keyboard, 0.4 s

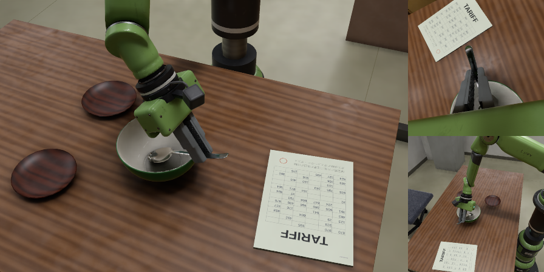R -12 546 483, 46 85 -28, -52 0 -86, 10. Camera 1296, -2 71 70, 100 3 0

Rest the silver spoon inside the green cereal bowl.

> z26
